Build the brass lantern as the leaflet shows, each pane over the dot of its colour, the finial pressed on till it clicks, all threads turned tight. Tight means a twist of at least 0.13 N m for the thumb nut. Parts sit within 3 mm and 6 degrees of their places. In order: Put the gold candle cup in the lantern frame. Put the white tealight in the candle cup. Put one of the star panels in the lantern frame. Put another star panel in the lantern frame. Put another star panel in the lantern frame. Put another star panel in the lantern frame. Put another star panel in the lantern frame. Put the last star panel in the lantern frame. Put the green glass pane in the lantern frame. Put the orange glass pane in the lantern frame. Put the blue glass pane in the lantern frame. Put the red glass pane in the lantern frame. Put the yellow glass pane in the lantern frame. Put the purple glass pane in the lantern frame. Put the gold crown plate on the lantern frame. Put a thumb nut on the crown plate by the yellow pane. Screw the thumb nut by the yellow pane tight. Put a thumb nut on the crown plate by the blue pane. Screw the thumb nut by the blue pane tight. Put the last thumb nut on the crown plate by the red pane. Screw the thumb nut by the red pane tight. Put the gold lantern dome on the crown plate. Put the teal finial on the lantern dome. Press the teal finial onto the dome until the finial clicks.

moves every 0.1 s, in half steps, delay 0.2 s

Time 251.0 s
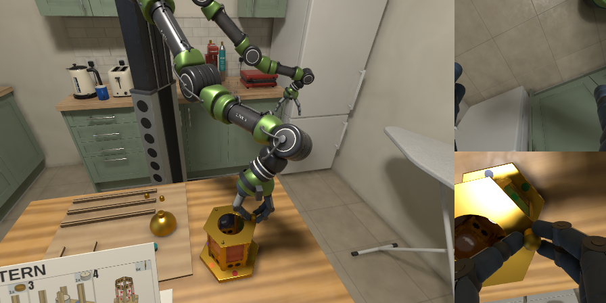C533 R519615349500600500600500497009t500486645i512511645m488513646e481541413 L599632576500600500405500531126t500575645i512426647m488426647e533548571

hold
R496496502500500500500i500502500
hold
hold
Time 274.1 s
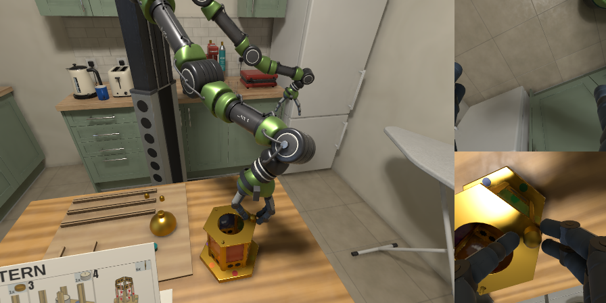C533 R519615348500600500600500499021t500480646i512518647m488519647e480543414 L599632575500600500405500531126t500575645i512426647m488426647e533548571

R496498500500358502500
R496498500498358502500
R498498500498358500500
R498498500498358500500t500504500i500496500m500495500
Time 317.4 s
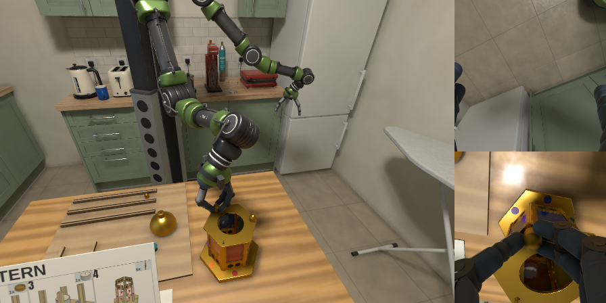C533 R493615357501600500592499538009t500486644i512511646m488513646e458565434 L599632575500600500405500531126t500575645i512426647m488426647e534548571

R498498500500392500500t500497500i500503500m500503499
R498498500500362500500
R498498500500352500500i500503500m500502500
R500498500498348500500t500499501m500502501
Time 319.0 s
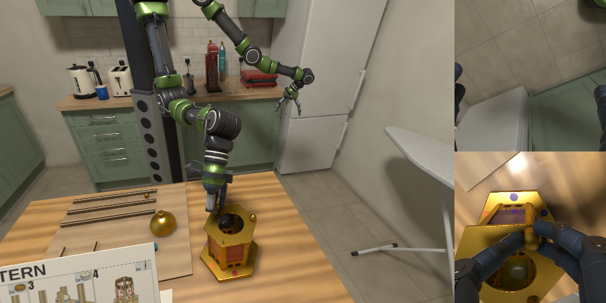C533 R493615357501600501546499589009t500486645i512511646m488512646e452568441 L599632575500600500405500531126t500575645i512426647m488426647e534548571

R496496502500628504500t500505498i500497499m500496499
R496496502500586504500t500499500i500500501m500500501
R498496502500544502500t500498500i500501500m500501500
Rt500497501i500502500m500502500
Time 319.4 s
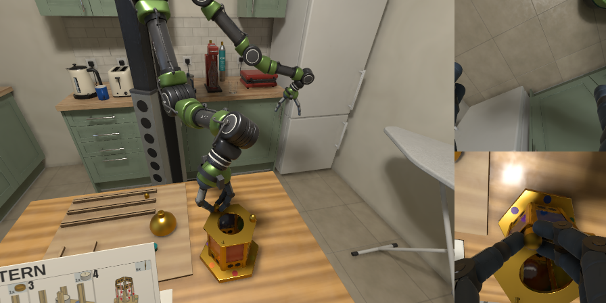C533 R493615357501600500595499532009t500486644i512512646m488513646e459564432 L599632575500600500405500531126t500575645i512426647m488426647e534548571

Rt500496500i500504499m500504499
Ri500504500
Rt500498500
Ri500502500
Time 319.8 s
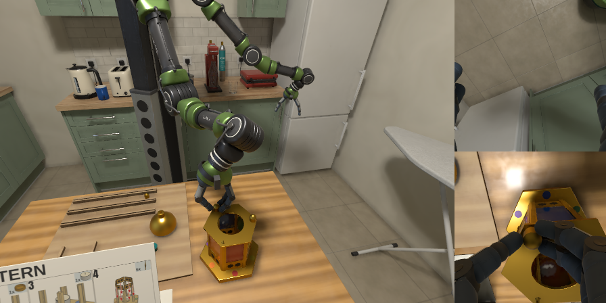C533 R493615357500600500598500520016t500482645i512514646m488516646e460563431 L599632576500600500405500531126t500575645i512426647m488426647e534548571

R498498502500492500500i500502500m500501500
R498498500500454500500t500499501i500502501m500501501
R498498500500408500500i500502501m500501501
R498498502500372500500
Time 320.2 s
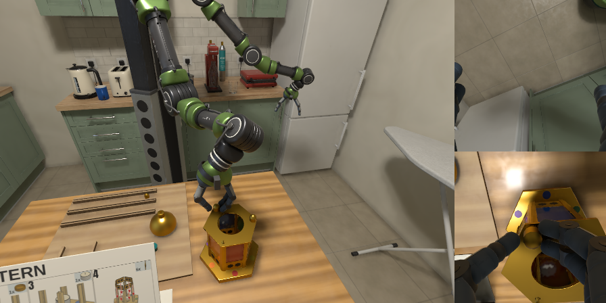C533 R493615357500600500597500525020t500481645i512517646m488518646e459563432 L599632575500600500405500531126t500575645i512426647m488426647e534548571

R498498500500354500500
R500498500498348500500
R500500498498348500500t500505500i500496500m500495500
R500498498498348500500t500506500i500495500
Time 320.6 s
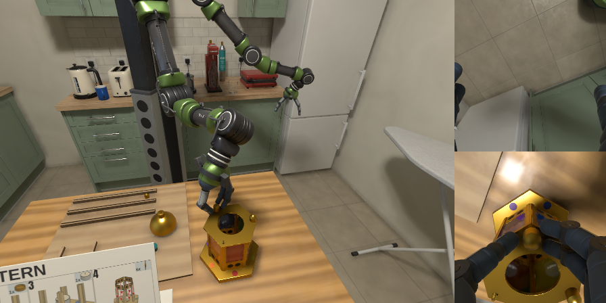C533 R493615357500600502555498583022t500480646i512518647m488519647e453568441 L599632576500600500405500531126t500575645i512426647m488426647e534548571

R500498498496356498500t500506500i500495500m500494500
R498498498496396498500t500501500i500495500m500495500
R498498500496450498500t500504498i500498499m500498499
R496500500498524500500t500508496i500496498m500495498
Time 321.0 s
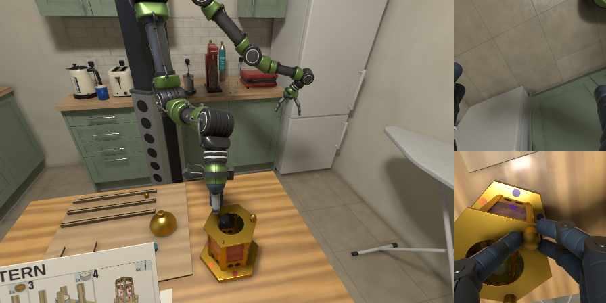C533 R494615357500600501481499598012t500484646i512514647m488513647e446571447 L599632575500600500405500531126t500575645i512426647m488426647e534548571

R496500502500584500500t500510496i500495497m500495497
R496498502500626500500i500496498
R494498502500644500500i500496498m500494497
R494496502498650502500t500510495i500495498m500493497
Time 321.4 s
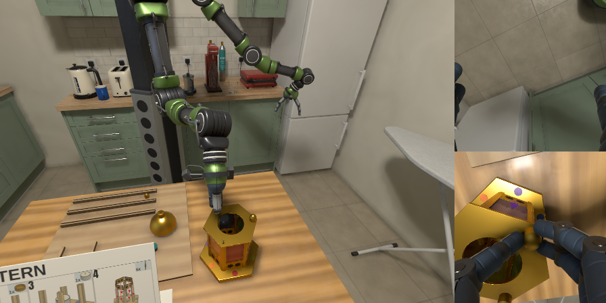C533 R494615357500600501507499600009t500486645i512511645m488512646e448570446 L599632575500600500405500531126t500575645i512426647m488426647e534548571

R496496502498652502500t500512495i500494498
R496496504498652502500m500492497
R496496504500644502500t500508497i500496499m500494498
R496496504500608502500t500503499i500499499m500498499
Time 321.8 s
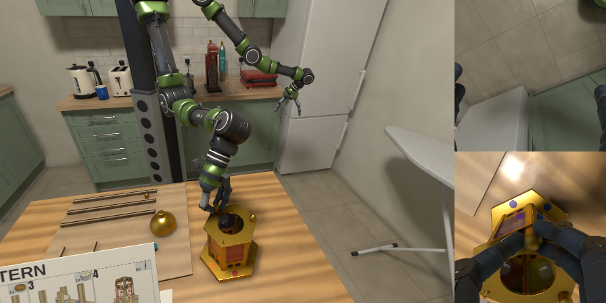C533 R493615357501600500578499563008t500487644i512511645m488512646e456567438 L599632575500600500405500531126t500575645i512426647m488426647e534548571

R496496502500556504500t500499500i500501500m500501500
R498496502500482502500t500497500i500502500m500502500
R498496500500418500500t500496500i500503500m500503500
R500498500500374500500i500503500
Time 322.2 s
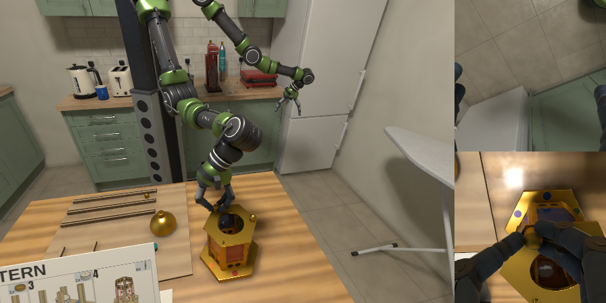C533 R493615357500600500596500526012t500485645i512513646m488514646e459564432 L599632575500600500405500531126t500575645i512426647m488426647e534548571

R498498500500354500500
R498498500498348500500t500499500i500503500m500502500
R498498498498348500500t500502501i500498501m500497501
R500498498498348500500t500503501
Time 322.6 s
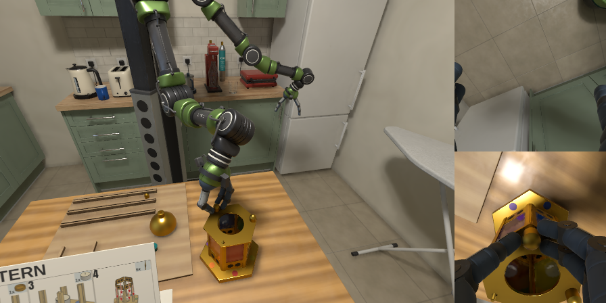C533 R493615357500600501563499577017t500482645i512516646m488516646e455567439 L599632576500600500405500531126t500575645i512426647m488426647e534548571

R500498498496356500500t500504501m500496501
R500498498496396498500t500499500i500496500m500495500
R498498498496450498500t500504498i500498499m500497498
R496498500498524498500t500508496i500495498m500494497
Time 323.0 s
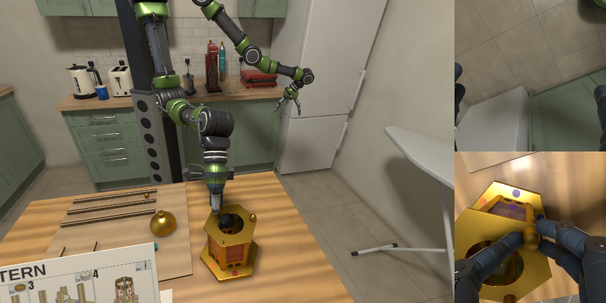C533 R494615357499600501481499598013t500484646i512513647m488513647e446571447 L599632576500600500405500531126t500575645i512426647m488426647e534548571

R496498502500584500500t500509497m500494497
R496498502500626500500t500506498m500495498
R496498502500644500500t500507498m500494498
R494498502498650500500t500508497i500496498m500493497
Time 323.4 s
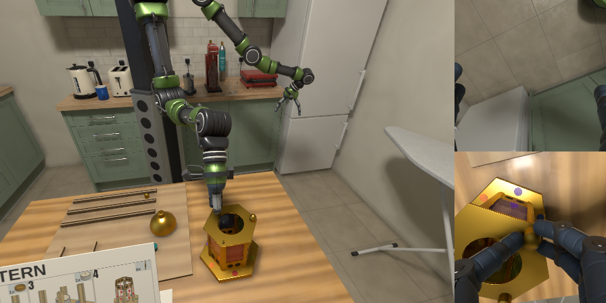C533 R494615357500600501507499600010t500485645i512511646m488512646e448570446 L599632575500600500405500531126t500575645i512426647m488426647e534548571

R496496502498652502500t500510496i500495498
R496496502500650502500t500511495i500494497m500492496
R496496502500644504500t500508497i500496498m500494497
R496496502500606502500t500502499i500499499m500498499
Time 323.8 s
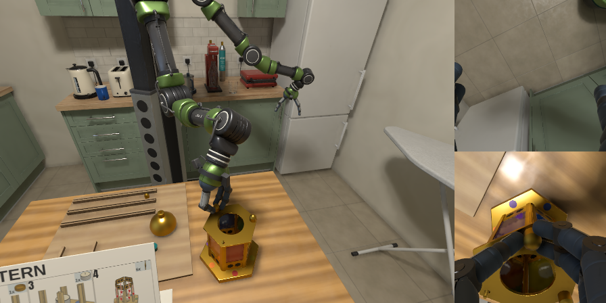C533 R493615357501600501571499571009t500486644i512511645m488512646e453568440 L599632575500600500405500531126t500575645i512426647m488426647e534548571

R496496502500556502500t500499500i500501500m500501500
R498496500500480500500t500497500i500502500m500502500
R498496500500418500500t500496500i500503500m500503500
R500498500500374500500t500496500i500503500
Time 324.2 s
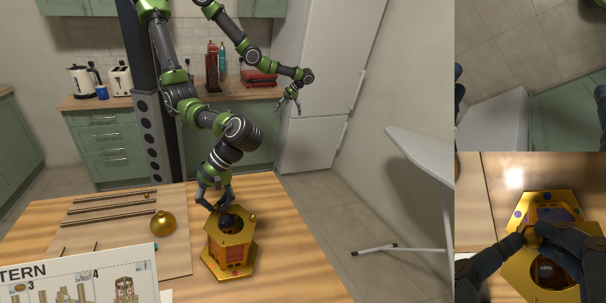C533 R493615357500600500596500526012t500485644i512513646m488514646e459563432 L599632575500600500405500531126t500575645i512426647m488426647e534548571

R498498500498356500500t500498500
R498498500498348500500i500503500m500503500
R498498500498348500500t500502501i500498501m500497500
R500498498498346500500
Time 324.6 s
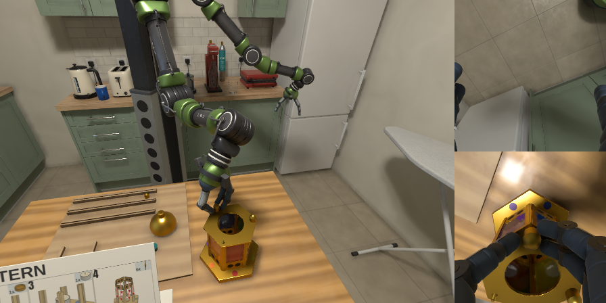C533 R493615357500600501555499583018t500481644i512516646m488517646e453568441 L599632576500600500405500531126t500575645i512426647m488426647e534548571

R500498498496356498500t500503501
R500498498496396498500t500504500i500496500m500496500
R498498498496450498500t500501500i500499500m500499500
R496498500498524500500t500505498i500496499m500497499
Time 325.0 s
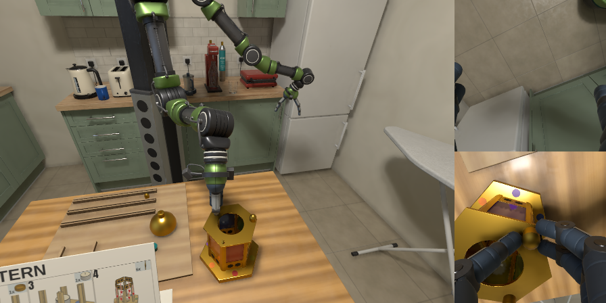C533 R494615357499600501487499599013t500483645i512514646m488514646e447570446 L599632576500600500405500531126t500575645i512426647m488426647e534548571

R496498502500584500500t500509496i500493497m500493497
R496498502500626500500t500507497i500495498m500494498
R496498500500644500500t500507497m500495498
R496498502498650502500t500508496i500496498m500494497
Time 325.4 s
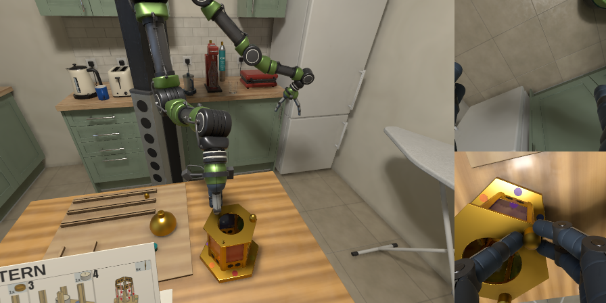C533 R494615357500600501498499600010t500485645i512511646m488512646e447571447 L599632576500600500405500531126t500575645i512426647m488426647e534548571

R496496502498652502500t500509496i500495498m500493497
R496496502498650502500t500510496
R496496502498644502500t500507497i500496498m500494498
R496496502500606502500t500502499i500499499m500498499
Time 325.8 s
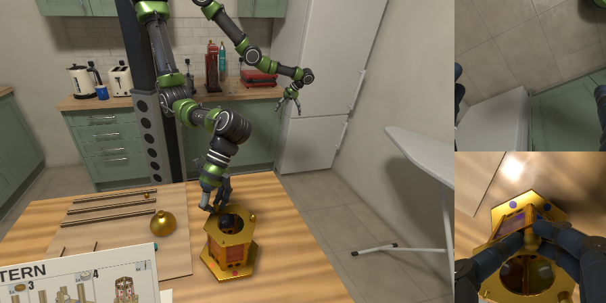C533 R493615357501600501578499563009t500486644i512511646m488512645e456567438 L599632575500600500405500531126t500575645i512426647m488426647e534548571

R496496502500564502500t500499500i500501500m500501500
Rt500497500i500502500m500502500
Rt500497500i500503500m500503500
Rm500502500
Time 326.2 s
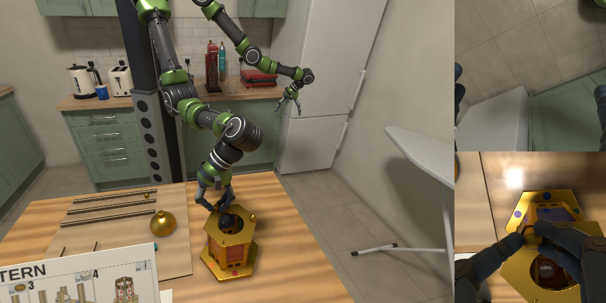C533 R493615357500600500598500521012t500484644i512512646m488514646e460563431 L599632575500600500405500531126t500575645i512426647m488426647e534548571

R498498500
R498498500500500500500i500501500
Rt500501500
R498498500500476500500
R500498500500430500500
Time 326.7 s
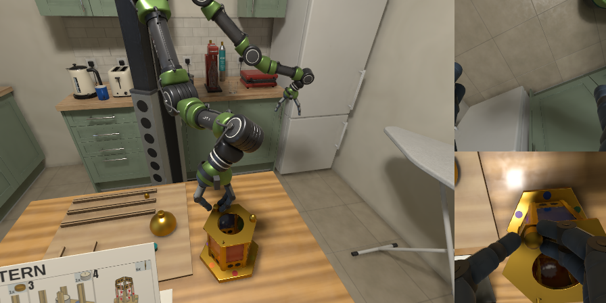C533 R493615357500600500598500520017t500482644i512515646m488516646e460563431 L599632576500600500405500531126t500575645i512426647m488426647e534548571

R500500500500388500500
R500498500500360500500
R498498500498352500500t500499500i500502500m500501500
R498498500498348500500t500498501i500503501m500502501
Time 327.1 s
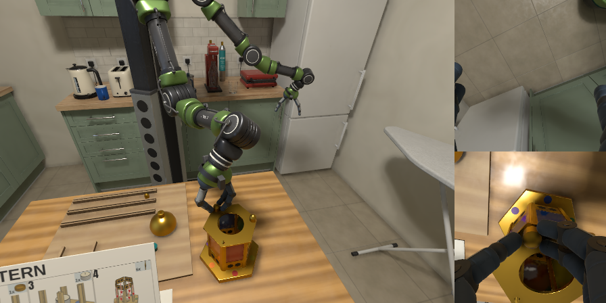C533 R493615357500600501584499554016t500483644i512515646m488516646e458565435 L599632575500600500405500531126t500575645i512426647m488426647e534548571

R498498500498348500500t500502501i500497501m500496501
R500498500498348498500i500497501
R500496498496374498500t500504501i500495500m500495500
R500498498496420498500t500501499i500499499m500498499
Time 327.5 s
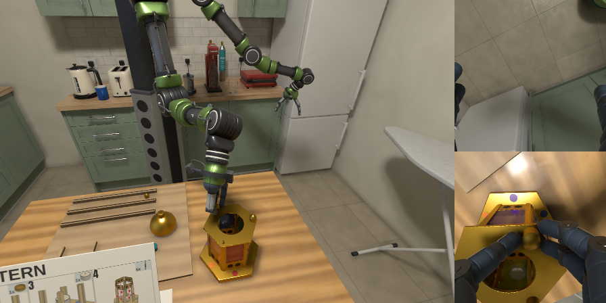C533 R494615357499600502506498600014t500483645i512515647m488515647e448570446 L599632576500600500405500531126t500575645i512426647m488426647e534548571

R498498498498488500500t500506497i500496498m500496498
R496498500500556500500t500510495i500493496m500492496
R496498502500608500500t500511495i500491496m500491496
R496498502498636500500t500508497i500494498m500492497
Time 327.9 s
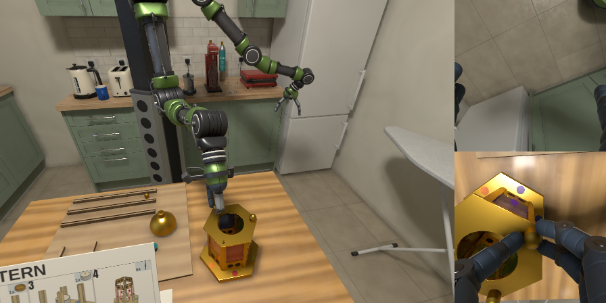C533 R494615357500600500477500597011t500485644i512513646m488513646e446571448 L599632576500600500405500531126t500575645i512426647m488426647e534548571

R494496502498646500500t500509497
R494496502498650502500t500510496i500494498m500492497
R496496502498652502500
R496496502500652502500
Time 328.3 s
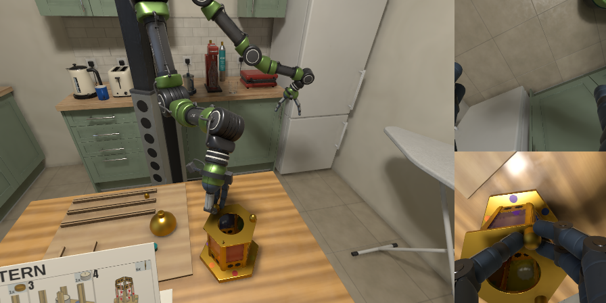C533 R493615357501600501546499589009t500486644i512511645m488512646e451569444 L599632575500600500405500531126t500575645i512426647m488426647e534548571

R496496502498628502500t500505498i500497499m500496498
R496496502500584502500t500499500i500501500m500500501
R496496502500518502500t500498500i500502500m500501500
R498496500500446500500t500497500i500503500m500502500
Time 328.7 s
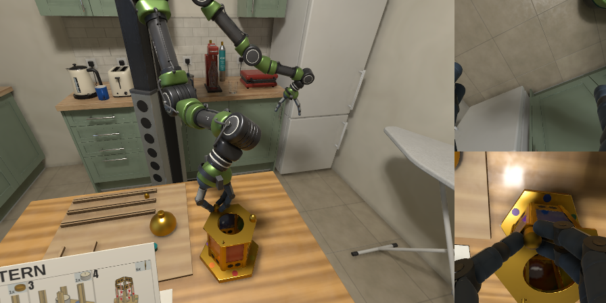C533 R493615357500600500596500527010t500485644i512512646m488513646e459564432 L599632575500600500405500531126t500575645i512426647m488426647e534548571

R498498500500392500500t500497500m500502499
R500498500500362500500t500498500
R498498500498352500500t500500501
R500498500498348500500t500499500i500503500m500503500
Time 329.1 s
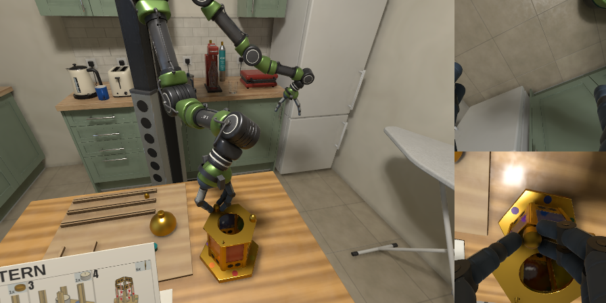C533 R493615357500600501578499563016t500482644i512515646m488515646e456566437 L599632576500600500405500531126t500575645i512426647m488426647e534548571

R500498498498348500500t500502501i500497501m500497501
R500498498498348500500t500503501i500497501m500497501
R500496498496374498500
R498498498496420498500t500499500i500501500m500499500
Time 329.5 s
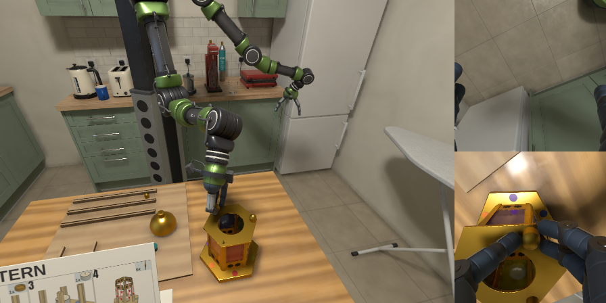C533 R494615357500600502517498599016t500483645i512515646m488515646e450570444 L599632576500600500405500531126t500575645i512426647m488426647e534548571

R498498500498488498500t500503498i500498499m500498499
R496500500500556500500t500508496i500494497m500494497
R496500502500608500500t500510496i500492497m500492497
R496498500498636500500t500507498i500495499m500495498
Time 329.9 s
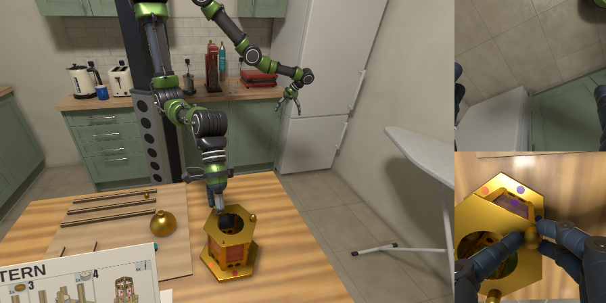C533 R494615357500600501483499598011t500485645i512513646m488513646e446571447 L599632576500600500405500531126t500575645i512426647m488426647e534548571

R496498502498646500500t500507498i500496499m500494498
R494496502498650502500t500509497i500495498m500494498
R496498502498650502500t500510496i500494497m500493497
R496498502500652502500t500511496i500493498m500492497
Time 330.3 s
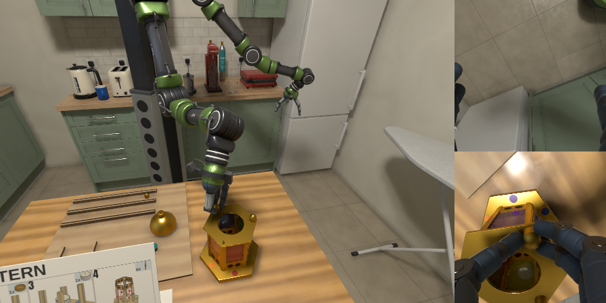C533 R493615357501600501555499584010t500485644i512512646m488512646e453568441 L599632575500600500405500531126t500575645i512426647m488426647e534548571

R496496502500628502500t500505498i500497499m500496499
R496496502500586502500t500499500i500500501m500500501
R496496500500518502500t500498500i500502500m500501500
R498498500500446500500t500497500i500503499m500502499
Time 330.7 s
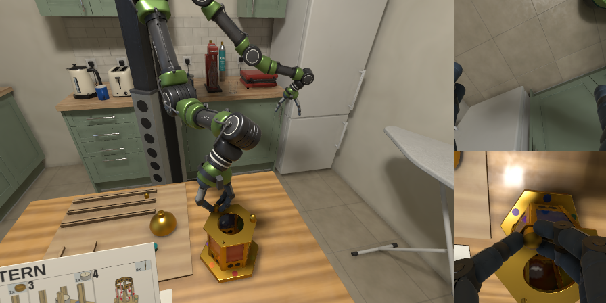C533 R493615357500600500596500527011t500485644i512512646m488513647e459564432 L599632575500600500405500531126t500575645i512426647m488426647e534548571

R498498500500392500500t500497500i500503499m500503499
R498498500500362500500i500502500
R498498500498350500500t500499500i500503500m500503500
R500498498498348500500t500499501i500503501
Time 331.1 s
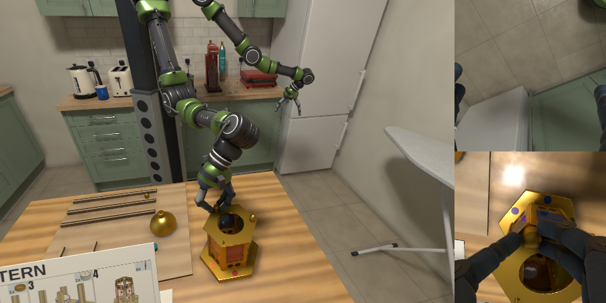C533 R493615357500600501578499562017t500482645i512515646m488516646e456566437 L599632576500600500405500531126t500575645i512426647m488426647e534548571

R500498498498348500500t500503501i500497501m500497501
R500498498498348500500i500497501
R500498498496374498500t500504500i500496500
R498498498496420498500t500501500m500498500
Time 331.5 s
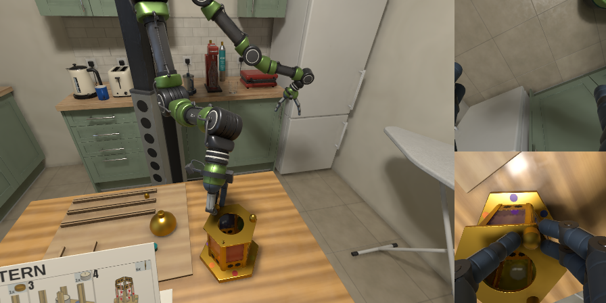C533 R494615357499600502506498600015t500483645i512515647m488515647e448570446 L599632576500600500405500531126t500575645i512426647m488426647e534548571

R498498500498488498500t500503499i500498499m500498499
R496498500500556500500t500507497i500494498m500494498
R496498502500608500500t500508496m500494497
R496498500500636500500t500504498i500498499m500497498
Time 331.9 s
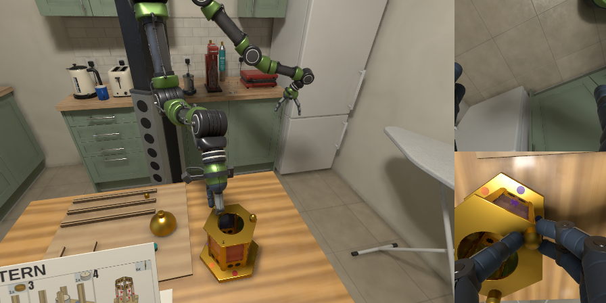C533 R494615357500600501482499598011t500485645i512513646m488514647e446571447 L599632576500600500405500531126t500575645i512426647m488426647e534548571

R496498502498646500500t500505498i500498499m500497499
R496496502498650502500t500506498i500497499
R496496502498650502500t500507498m500495499
R496496502498652502500i500496498m500495498
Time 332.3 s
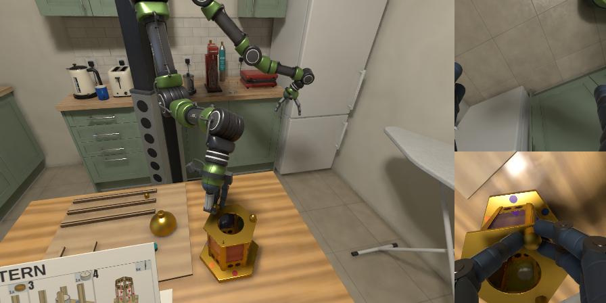C533 R493615357501600501555499584010t500486644i512512646m488513646e453568441 L599632575500600500405500531126t500575645i512426647m488426647e534548571

R496496502498628502500t500504499i500498499m500497499
R496496502500586502500t500499500i500499500m500500499
R498496502500544502500t500498500i500501500m500502500
Rt500497500i500503500m500503500
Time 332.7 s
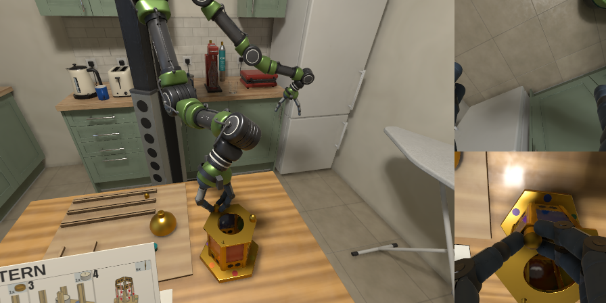C533 R493615357500600500596500527010t500486645i512513646m488513646e459564432 L599632575500600500405500531126t500575645i512426647m488426647e534548571

Rt500497500
R498498500m500502500
Rt500499500i500501500
Ri500502500m500502500
R498498502500492500500i500502500
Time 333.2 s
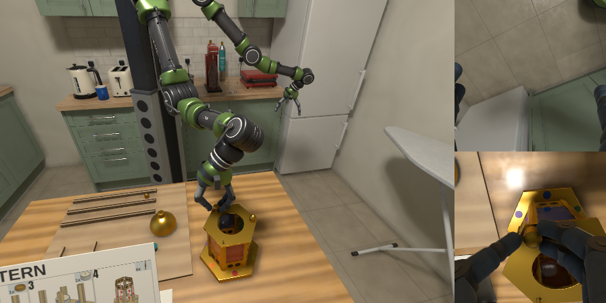C533 R493615357500600500598500519017t500482645i512515646m488516646e460563431 L599632576500600500405500531126t500575645i512426647m488426647e534548571

R498500502500454500500t500499500i500502500
R498500502500410498500i500502500m500501500
R498500500500374500500t500498501
R498498500500358500500i500501501
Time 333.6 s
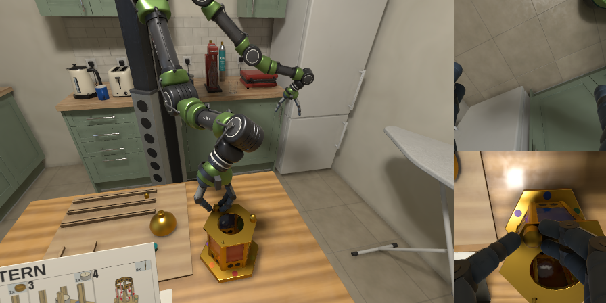C533 R493615357500600500593500537019t500481645i512517646m488518646e459564433 L599632575500600500405500531126t500575645i512426647m488426647e534548571

R500498498498354500500
R502500498498352500500t500504500i500497500m500497500
R502500498498352498500t500505500i500495500m500496501
R500500498498360498500t500505500i500495500
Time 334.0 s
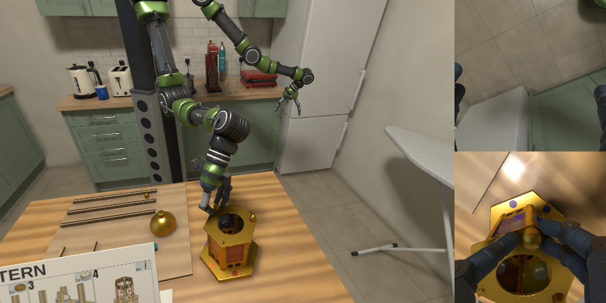C533 R493615357500600501539499592020t500481645i512518647m488518646e451569443 L599632576500600500405500531126t500575645i512426647m488426647e534548571

R498498498498400498500t500505500i500495500m500496500
R498500500498452498500t500501500i500499500m500499500
R498500502498524498500t500504498i500497498m500496498
R496500502500582500500t500509496i500494497m500493497
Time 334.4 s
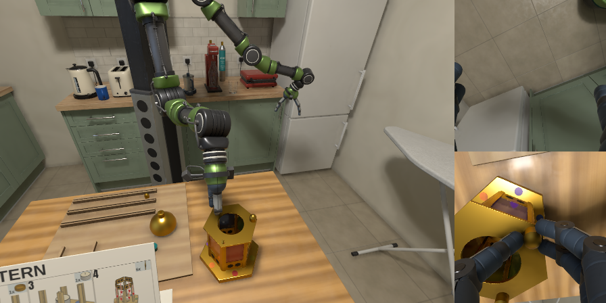C533 R494615357499600501481499598012t500485646i512513647m488514647e447571447 L599632575500600500405500531126t500575645i512426647m488426647e534548571

R496500502500620500500t500512494i500492496m500491496
R496498502500638500500t500511495i500494498
R496498502498646502500t500511496i500493498
R496496504498648502500
